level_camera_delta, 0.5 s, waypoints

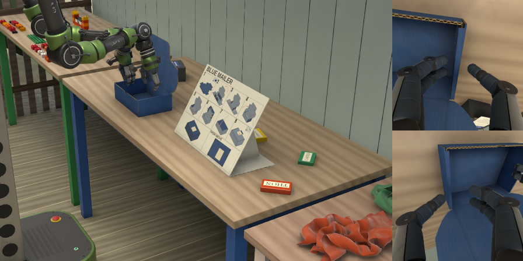R -186 853 2321, -1 92 40, -55 -34 76, 40, tips 0 -30 145, 12 28 147, -12 28 147. L -310 918 2539, 11 99 8, -52 -2 85, 33, tips 0 26 145, 12 -24 146, -12 -25 146. Base. Camera 995, 0 42 91, 100 0 0

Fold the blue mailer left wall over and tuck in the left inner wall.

R500500500500500500501t500500500i500500501m500500500 L500500526481506485507t500503500i500497501m500498500 B500500500
